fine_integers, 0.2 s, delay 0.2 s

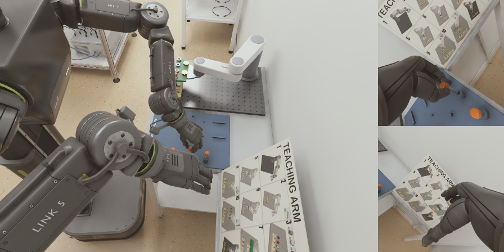R 443 -301 355, 0 0 -100, 100 0 0, 81, tips 13 -10 103, 18 89 104, 3 90 105, -11 90 102, -24 88 86. L 482 -87 99, 1 0 -100, -88 48 -1, 7, tips 13 -29 104, 20 -50 105, 5 -48 105, -8 -33 52, -18 -33 46. Base. Camera 439 -487 807, 5 57 -82, 100 -5 2
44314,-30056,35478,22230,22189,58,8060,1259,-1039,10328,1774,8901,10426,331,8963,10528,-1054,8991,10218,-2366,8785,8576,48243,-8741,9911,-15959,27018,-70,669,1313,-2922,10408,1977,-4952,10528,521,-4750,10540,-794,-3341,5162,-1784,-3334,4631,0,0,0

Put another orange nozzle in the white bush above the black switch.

44332,-30092,35467,22229,22186,53,8060,1252,-1034,10329,1776,8898,10428,330,8961,10529,-1056,8989,10218,-2367,8783,8577,47957,-3098,12306,-17152,26289,63,0,1319,-3654,10195,1879,-4470,10404,478,-4346,10316,-793,-3339,4937,-1790,-3473,4368,-4,-4,-4
